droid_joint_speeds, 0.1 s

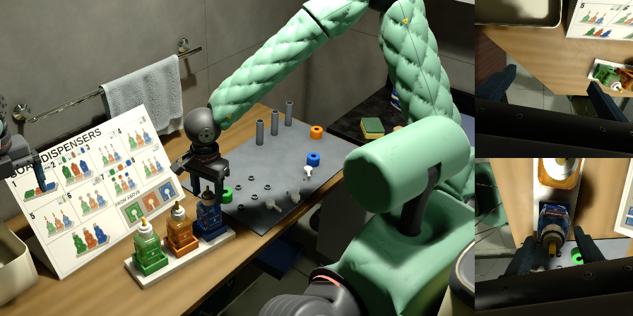R joints 150 3 -129 116 -32 51 139, 535 135 963, -1 0 -100, 94 34 -1, 59. L joints 137 76 -106 105 -71 115 -148, 598 557 1137, 0 0 -100, 0 -100 0, 110. Torso joints 461. Camera -268 643 1776, 64 -48 -59, -60 -80 -1

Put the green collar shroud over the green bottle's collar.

[0.05, 0.05, 0.04, -0.03, 0.05, 0.11, -0.03, 0.46, 0.00, 0.00, 0.00, 0.00, 0.00, 0.00, 0.00, 0.00, 0.000]
